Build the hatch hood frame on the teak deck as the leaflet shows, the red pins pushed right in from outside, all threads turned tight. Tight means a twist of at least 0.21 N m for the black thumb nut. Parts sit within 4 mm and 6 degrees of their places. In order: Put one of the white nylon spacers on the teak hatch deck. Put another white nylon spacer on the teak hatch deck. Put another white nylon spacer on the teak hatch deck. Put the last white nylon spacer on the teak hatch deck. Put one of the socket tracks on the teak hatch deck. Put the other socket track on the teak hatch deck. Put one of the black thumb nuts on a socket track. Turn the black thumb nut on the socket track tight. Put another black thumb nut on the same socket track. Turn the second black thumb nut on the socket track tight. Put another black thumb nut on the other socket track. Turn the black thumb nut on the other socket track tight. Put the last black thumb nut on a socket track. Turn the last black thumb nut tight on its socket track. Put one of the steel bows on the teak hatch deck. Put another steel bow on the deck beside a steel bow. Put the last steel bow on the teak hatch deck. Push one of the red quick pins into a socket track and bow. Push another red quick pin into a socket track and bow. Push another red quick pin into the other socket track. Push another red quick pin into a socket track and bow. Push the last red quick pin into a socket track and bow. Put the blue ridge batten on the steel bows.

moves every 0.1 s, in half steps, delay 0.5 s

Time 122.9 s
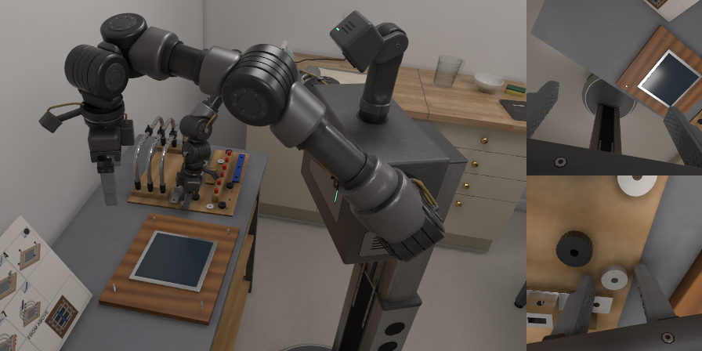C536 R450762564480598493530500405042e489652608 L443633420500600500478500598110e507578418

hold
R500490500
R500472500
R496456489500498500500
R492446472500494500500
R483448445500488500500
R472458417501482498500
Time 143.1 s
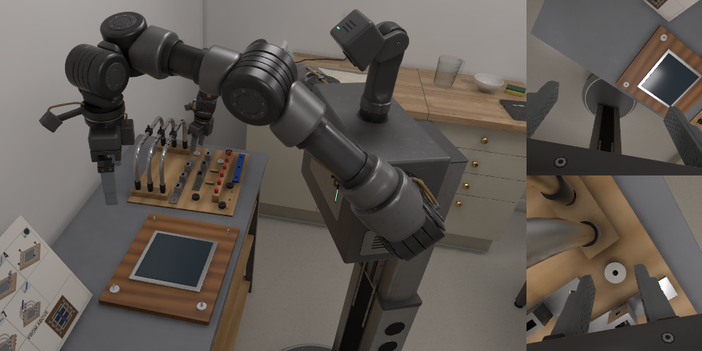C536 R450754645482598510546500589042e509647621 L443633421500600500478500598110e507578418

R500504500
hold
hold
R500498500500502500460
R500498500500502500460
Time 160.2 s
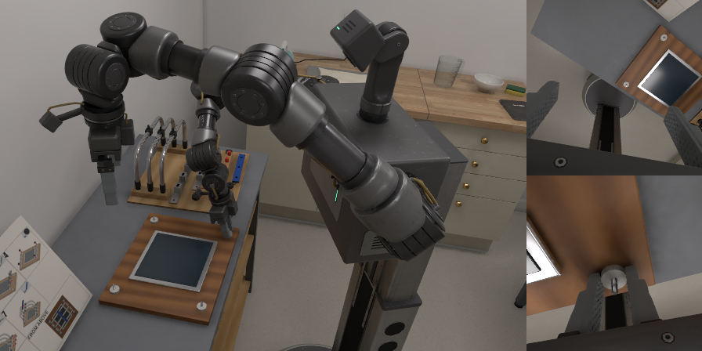C536 R492759527521598496522500597025e471661582 L443633420500600500478500598110e507578418

R500466500
R496452507499500502500
R495446519
R488450542502498504500
R478462567502496507500
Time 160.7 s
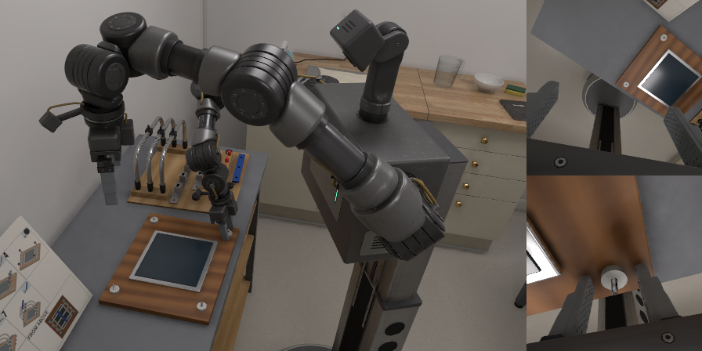C536 R492759527521598496522500597045e471661582 L443633420500600500478500598110e507578418

R469474591502496510500
R465484606503496513500
R463492614503496513500e579472586
R461496616503496513500e584476580
R461498613503496515500e584484567
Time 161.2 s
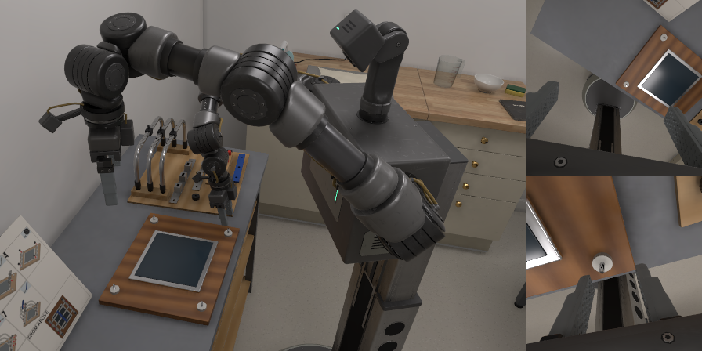C536 R489745535517598496521500598045e475650593 L443633420500600500478500598110e507578418

R462498612503496515500
R461500613504496514500
R460502615504496514500
R461504613501496514500
R461504613501496514500
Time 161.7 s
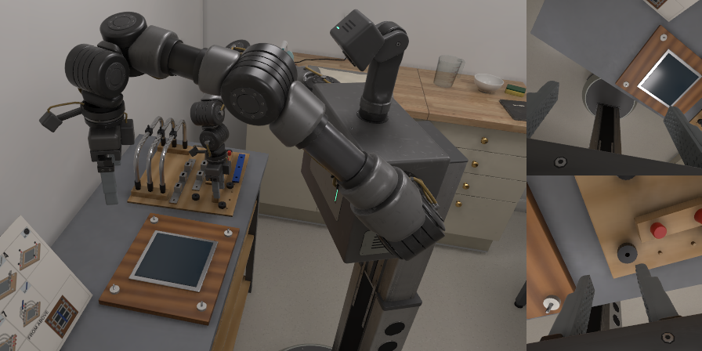C536 R479743565506600498517501598045e497644614 L443633421500600500478500598110e507578418

R462506612503496515500
R462510609504496514500
R468516595503496513500
R473522574502496510500
R480528549502498507500
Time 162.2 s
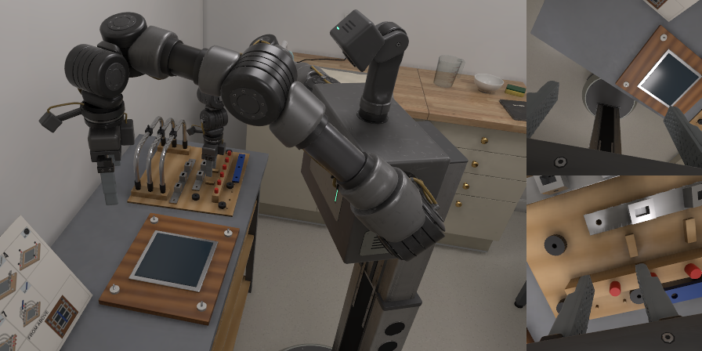C536 R468744596493600500514501599045e516643625 L443633421500600500478500598110e507578418

R490528525
R497520510500500503500
hold
hold
hold
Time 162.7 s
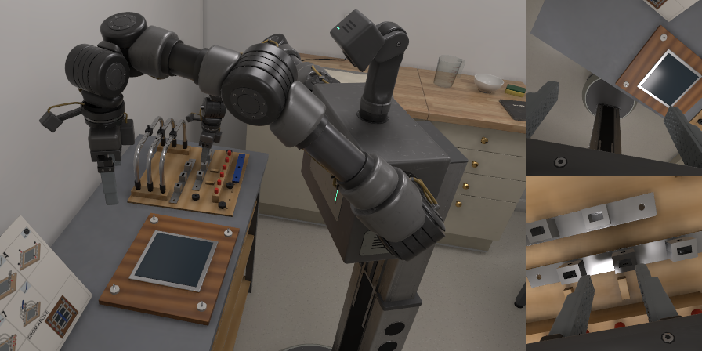C536 R461748618484599501511500599045e521643627 L443633421500600500478500598110e507578418

hold
hold
R500510500
R501522498
R501528498
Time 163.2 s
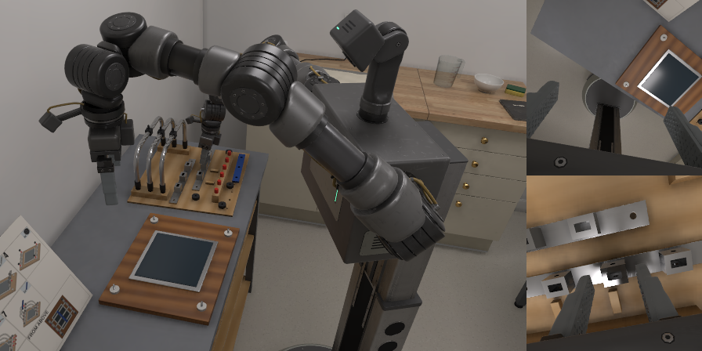C536 R460751620483598501511500599045e520644626 L443633421500600500478500598110e507578418

R500528497
R501526498
R500522500
R500514500
hold
hold
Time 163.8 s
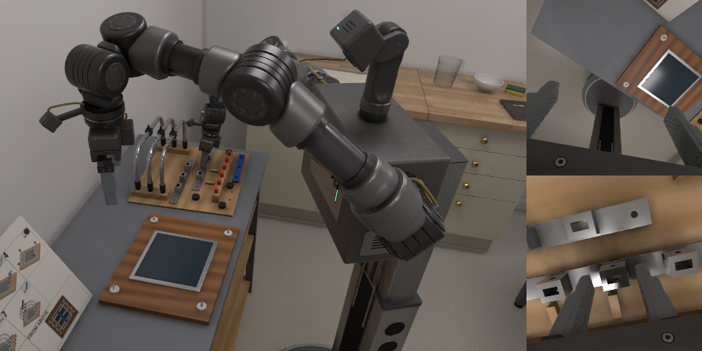C536 R460755620483598501511500599045e518645626 L443633421500600500478500598110e507578418

hold
hold
R500498500500500500460
R500498500500500500460
R501500498500500500460
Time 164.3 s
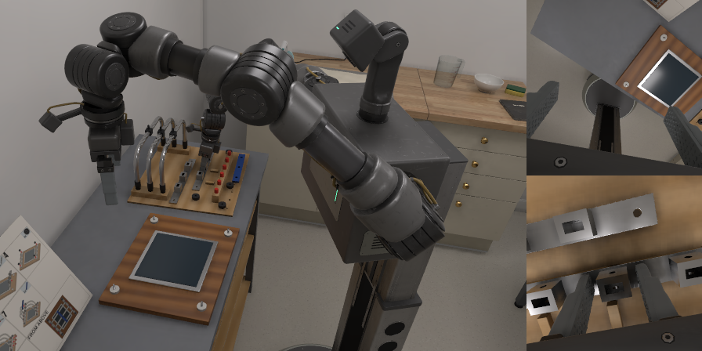C536 R460760620483598501511500599045e515647624 L443633421500600500478500598110e507578418

R501500498500500500460
R500500500500500500472
hold
R500496500
R501482498
R501462493500502500500
R497450472500508500500
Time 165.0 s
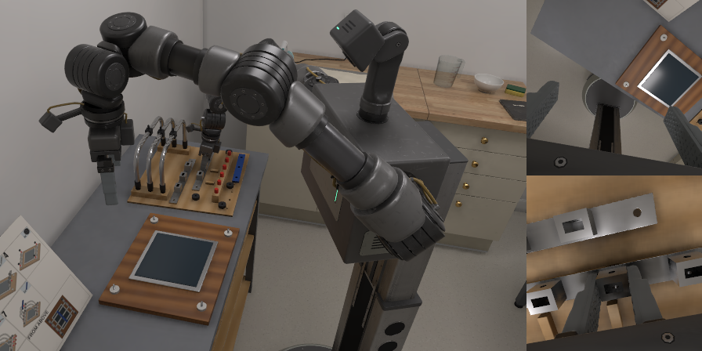C536 R460760620483598501511500599028e516646624 L443633421500600500478500598110e507578418

R496446448500514500500
R492454418500522500500
R490464396500530500500e462494487
R489474382500534500500e438494475
R490480377498534499500
R491486376498534499500
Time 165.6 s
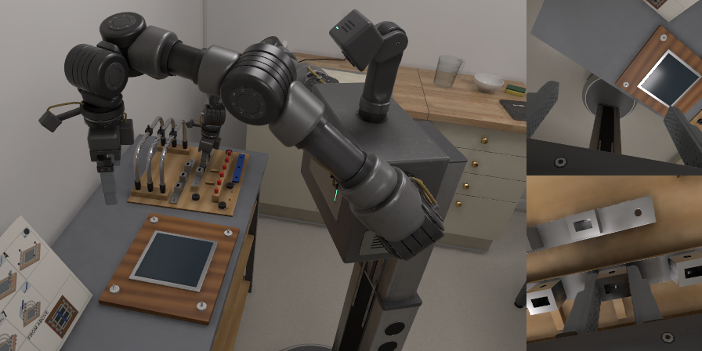C536 R460754618483598502513500599028e519644626 L443633421500600500478500598110e507578418

R492488374500536500500
R492488374500536500500
R491490376498536499500e396502412
R491492376498536499500e400502399
R491492376500536500500e406504391
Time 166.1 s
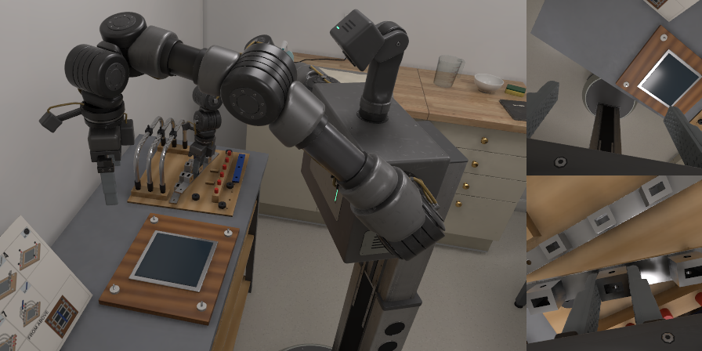C536 R457744588484598507542500591028e503643618 L443633421500600500478500598110e507578418

R494492373500536500500e410494376
R494494376500536500500e419484366
R493494377500536500500e431476360
R493496377500536500500e447486363
R492494374500536500500e459486365
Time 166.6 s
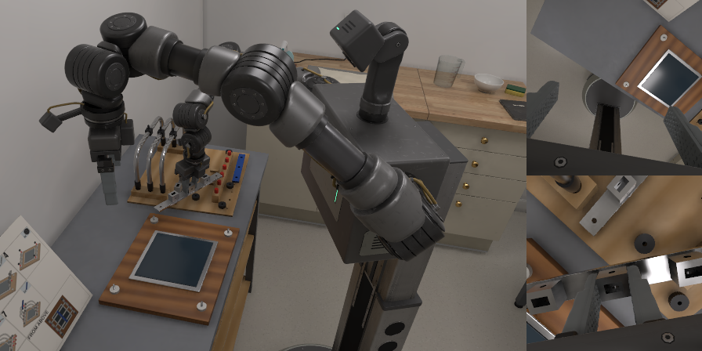C536 R455742558487599511567500574028e481644600 L443633421500600500478500598110e507578418

R492496374498536499500e472486365
R491498376499536502500e484496372
R491498376499536502500e493508377
R494502376500536500500e502504372
R494504376500536500500e512500372
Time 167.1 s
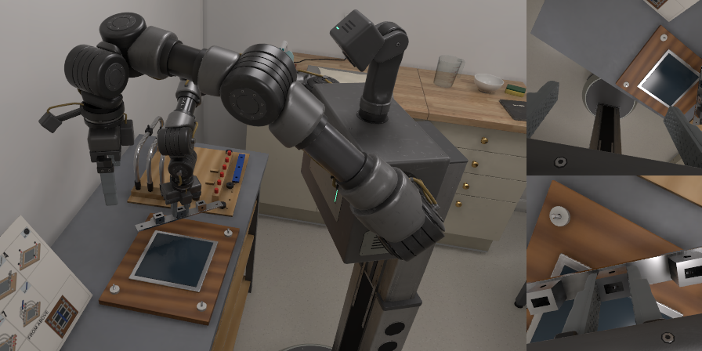C536 R452741525491598515588500548028e460641565 L443633420500600500478500598110e507578418

R493506377499534502500e520512379
R493510383499532502500e528526388
R495518397499528502500e533532397
R495522418499524502500e533534413
R495526449500516500500e530528442
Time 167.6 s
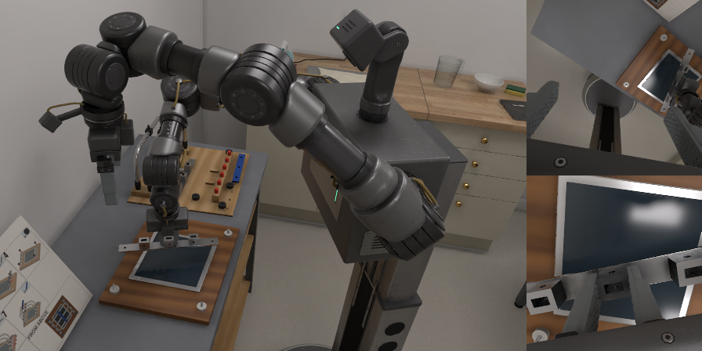C536 R450741488498598518599500512028e457641522 L443633421500600500478500598110e507578418

R496524473500508500500
R498516490
hold
hold
hold
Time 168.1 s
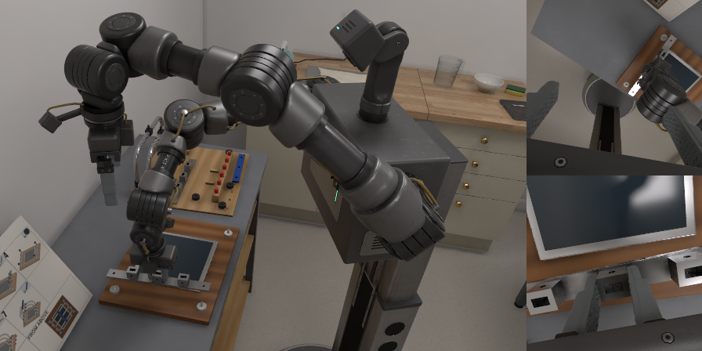C536 R448745462502598517599500487028e464647500 L443633420500600500478500598110e507578418

hold
R503502500
R503506500
R504508501
R502508501500500503500
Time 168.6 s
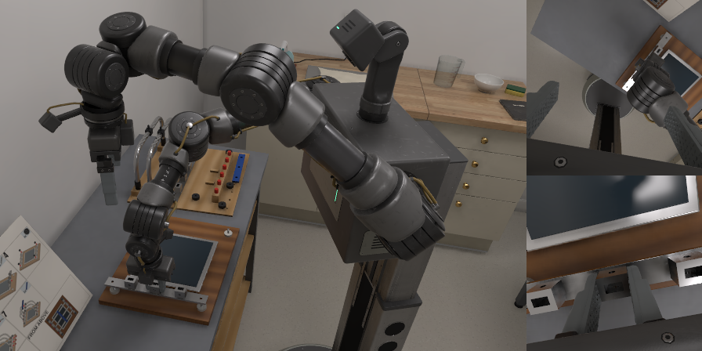C536 R448749459503598517599500484028e467651495 L443633421500600500478500598110e507578418

R502508501
R500508500
R500508500
R500508500
R500510500
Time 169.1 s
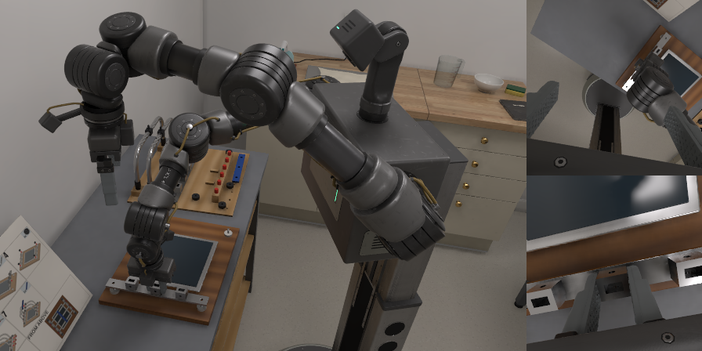C536 R448751459502598517599501484028e467652495 L443633420500600500478500598110e507578418

R502510501
R502508501
R500506500
hold
hold
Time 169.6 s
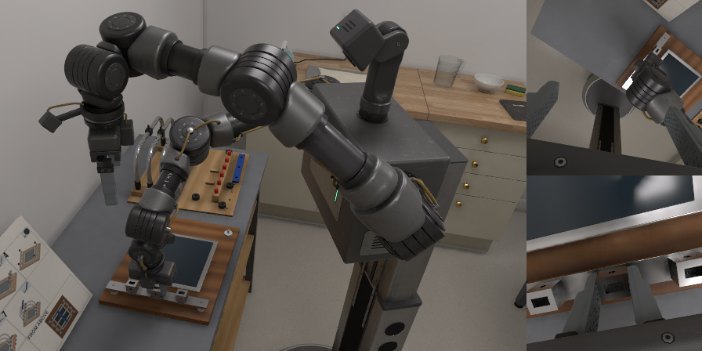C536 R448754458502598517599501484028e467654494 L443633420500600500478500598110e507578418

hold
R500502500500500500516
hold
hold
hold
R500490500
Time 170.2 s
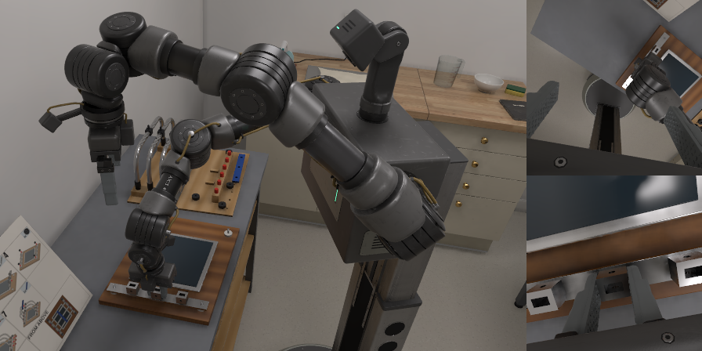C536 R448755459502598517599500484028e468655494 L443633420500600500478500598110e507578418

R500470500
R499454507499502502500
R499448523497508500500
R499450546494514501500e464446566
R498460574493522502500e461450600
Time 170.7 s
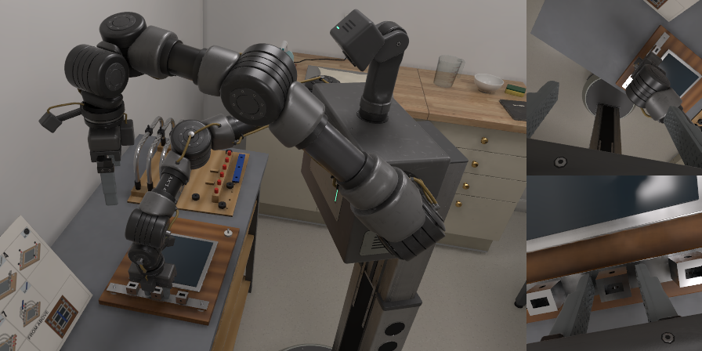C536 R448755459502598517599500484044e468655494 L443633420500600500478500598110e507578418

R499472598490530502500e459468627
R498482612487536503500e467482647
R497488617487538503500
R497494620489538504500
R497498620491536505500
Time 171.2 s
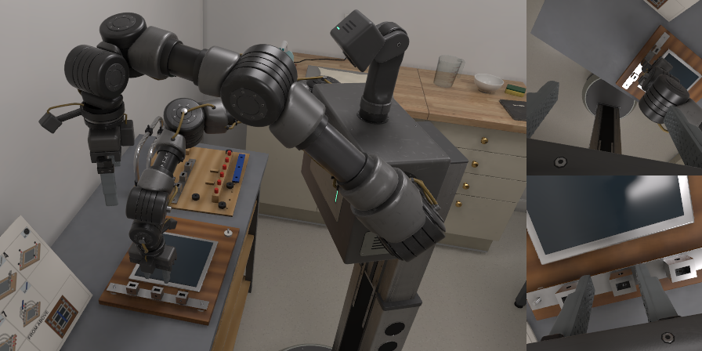C536 R448744465502599514597501477044e462646503 L443633420500600500478500598110e507578418

R497498617489536507500
R496498618489538507500
R494500620491538508500
R494502620492536509500
R493502619492536509500
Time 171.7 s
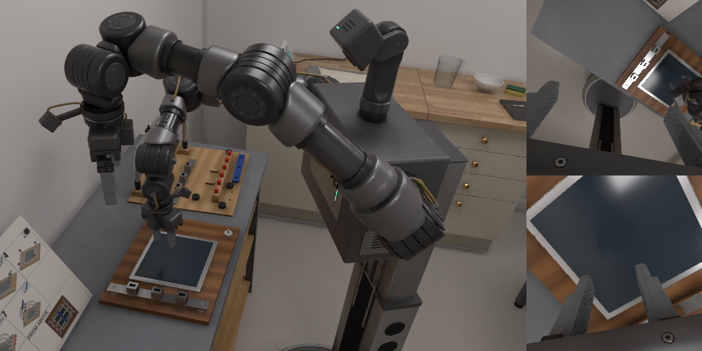C536 R447740499500600502582501443044e457641550 L443633421500600500478500598110e507578418

R493502621492538509500
R493504621493538512500
R495506623495538512500e579498596
R493506621495538512500e577496579
R493506621495538512500
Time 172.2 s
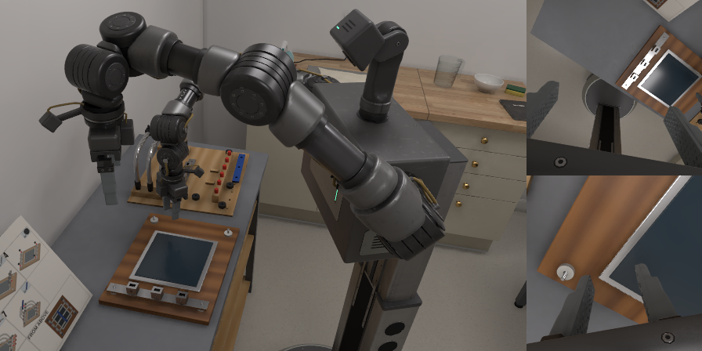C536 R446740531492600495558500418044e470643586 L443633421500600500478500598110e507578418

R493508621497536513500
R493512621499536514500
R493516621500536513500
R495520610501534511500
R496524593500528510500
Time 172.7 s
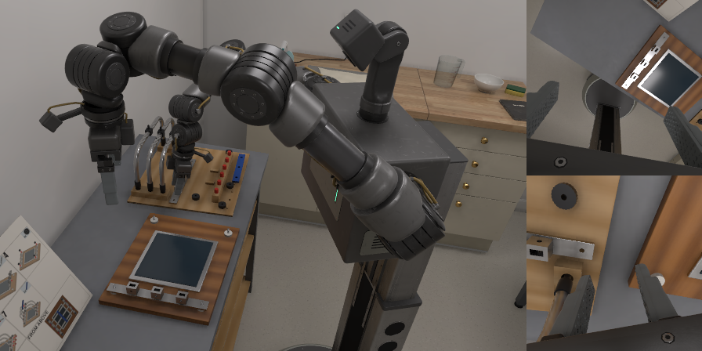C536 R444741561480598494529500404044e487643607 L443633421500600500478500598110e507578418

R498528566499520507500
R499530538501512506500
R499522517
R498510506502502501500
hold
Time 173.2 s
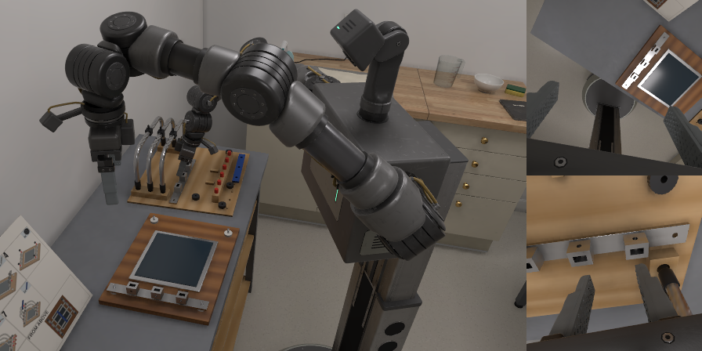C536 R443745592469595501497500400044e506645620 L443633421500600500478500598110e507578418

hold
hold
R501498498
R501500498
R501510498
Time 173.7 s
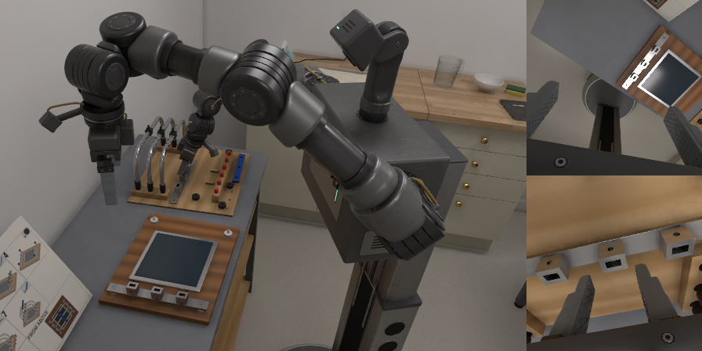C536 R442751600466594504489500401044e509647621 L443633421500600500478500598110e507578418

R501522498
R501528498
R501530498e488508493
R503526500e488506493
R503522500e489504494
R501512498
hold
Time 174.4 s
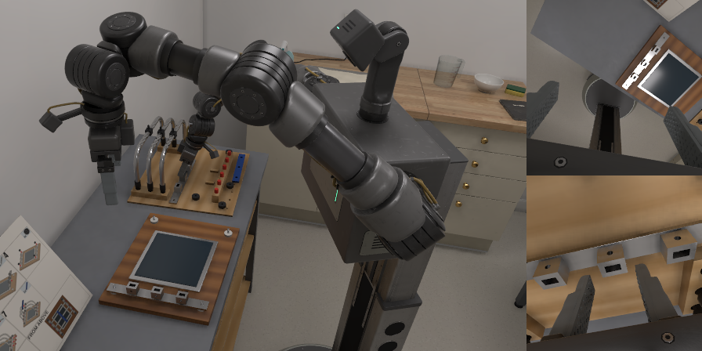C536 R443753599466594504489500401044e508647621 L443633420500600500478500598110e507578418

hold
hold
R500500500498500499460
R500500500498500499460
R500498500500500500460
